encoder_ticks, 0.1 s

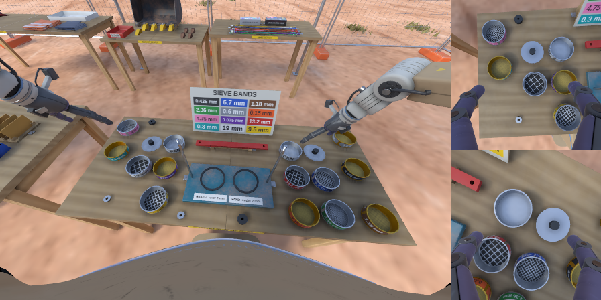R joints 104 42 -127 77 -50 11 -161, 518 -377 174, 25 9 -96, 34 -94 0, 120, tips 0 -69 146, 0 68 147. L joints 135 67 -128 103 -68 5 -150, 451 457 312, 42 -4 -91, -8 -100 0, 119, tips 0 69 146, 0 -67 147. Torso joints 571. Base. Camera 91 3 647, 60 1 -80, 2 -100 0
3233,2523,607,2919,1481,2177,212,120,0,-69,146,0,68,147,3579,2808,595,3217,1278,2099,343,119,0,69,146,0,-67,147,571,0,0,2048

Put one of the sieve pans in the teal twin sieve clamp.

3234,2527,607,2922,1482,2176,211,120,0,-69,146,0,68,146,3581,2809,596,3223,1276,2098,347,120,0,68,146,0,-68,146,571,26,38,2033
